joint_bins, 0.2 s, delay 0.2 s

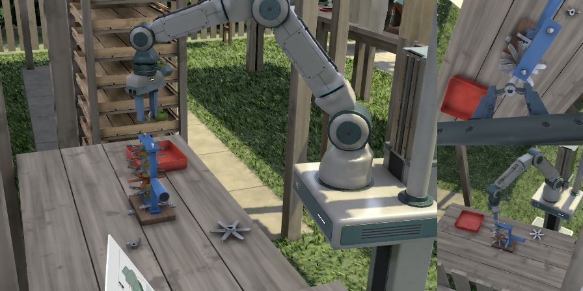R joints 25 31 8 79 -4 69 28, 596 -194 274, 0 0 -100, 71 70 0, 43. Torso joints 508. Camera 668 1321 791, -17 -91 -38, -98 18 1

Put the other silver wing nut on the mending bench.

135 138 124 135 129 112 125 78 128
